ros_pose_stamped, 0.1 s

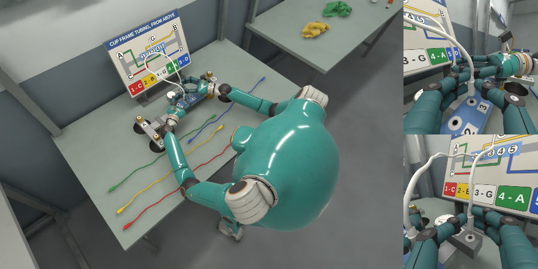R 623 -189 131, 92 38 -5, 38 -92 4, 6, tips 0 -13 144, 12 8 146, -12 11 146. L 567 -126 127, 33 -94 -2, -94 -33 -3, 6, tips 0 14 144, 12 -8 146, -12 -11 147. Base. Camera 23 478 1040, 30 -43 -85, -81 -58 1
right_pose: {position: {x: 0.6232, y: -0.1890, z: 0.1312}, orientation: {x: -0.707, y: -0.155, z: -0.679, w: 0.121}}
right_gripper: {position: 0.0060}
right_thumb: {thumb_x: 0.0000, thumb_y: -0.0135, thumb_z: 0.1441}
right_index: {index_x: 0.0115, index_y: 0.0083, index_z: 0.1458}
right_middle: {middle_x: -0.0115, middle_y: 0.0110, middle_z: 0.1464}
left_pose: {position: {x: 0.5666, y: -0.1256, z: 0.1275}, orientation: {x: 0.577, y: -0.423, z: 0.576, w: 0.395}}
left_gripper: {position: 0.0059}
left_thumb: {thumb_x: 0.0000, thumb_y: 0.0135, thumb_z: 0.1442}
left_index: {index_x: 0.0115, index_y: -0.0084, index_z: 0.1460}
left_middle: {middle_x: -0.0115, middle_y: -0.0106, middle_z: 0.1466}
base: {forward: 0.0000, left: 0.0000, turn_left: 0.000}

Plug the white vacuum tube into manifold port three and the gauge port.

right_pose: {position: {x: 0.6232, y: -0.1890, z: 0.1293}, orientation: {x: -0.706, y: -0.151, z: -0.681, w: 0.125}}
right_gripper: {position: 0.0000}
right_thumb: {thumb_x: 0.0000, thumb_y: 0.0134, thumb_z: 0.1295}
right_index: {index_x: 0.0115, index_y: -0.0127, index_z: 0.1348}
right_middle: {middle_x: -0.0115, middle_y: -0.0120, middle_z: 0.1352}
left_pose: {position: {x: 0.5666, y: -0.1256, z: 0.1255}, orientation: {x: 0.577, y: -0.423, z: 0.576, w: 0.395}}
left_gripper: {position: 0.0000}
left_thumb: {thumb_x: 0.0000, thumb_y: -0.0144, thumb_z: 0.1287}
left_index: {index_x: 0.0115, index_y: 0.0133, index_z: 0.1343}
left_middle: {middle_x: -0.0115, middle_y: 0.0133, middle_z: 0.1346}
